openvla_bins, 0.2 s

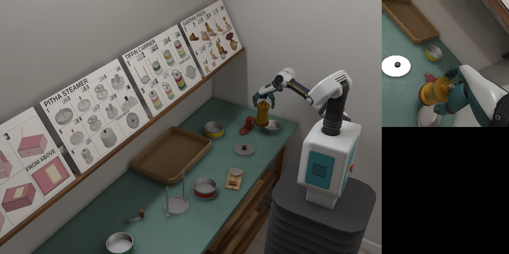R 405 -120 2397, 3 82 58, -95 -16 27, 77, tips 15 0 124, 24 92 126, 6 93 125, -10 40 66, -21 39 59. Base. Camera 1457, 0 -82 -57

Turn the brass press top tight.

128 128 129 127 83 97 205 128 128 128 128 128 128 128 128 128 128 128 128 128 128 128 128 128 128
